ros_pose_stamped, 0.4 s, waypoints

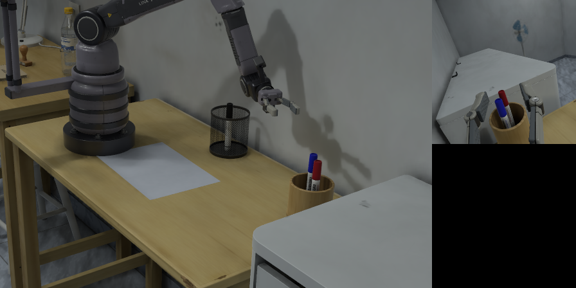R 576 165 252, 94 -34 0, -34 -94 -1, 42. Camera 1698 -910 820, -72 57 -39, 60 80 4
pose: {position: {x: 0.5764, y: 0.1650, z: 0.2524}, orientation: {x: 0.695, y: -0.126, z: 0.698, w: 0.118}}
gripper: {position: 0.0422}

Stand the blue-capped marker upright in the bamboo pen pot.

pose: {position: {x: 0.5729, y: 0.1649, z: 0.2559}, orientation: {x: 0.695, y: -0.127, z: 0.698, w: 0.120}}
